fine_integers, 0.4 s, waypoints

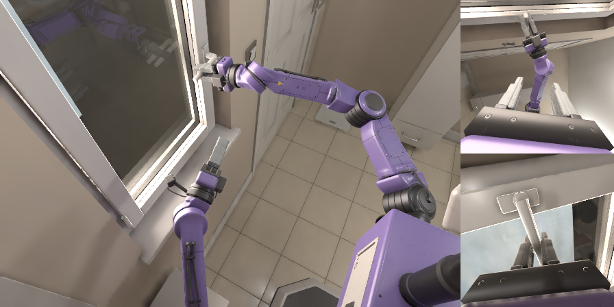R 778 -326 1310, 96 -1 -27, -27 3 -96, 19. L 574 -108 1291, 14 -97 20, -30 15 94, 57. Camera 327 265 1901, 29 -49 -82, -87 -49 -1
77767,-32563,130986,-13779,14301,-10562,1941,57391,-10827,129115,13767,-925,3601,5701

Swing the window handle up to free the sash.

66457,-30192,131616,-11873,16329,-12015,1,56967,-10828,129296,13758,-949,3626,5701
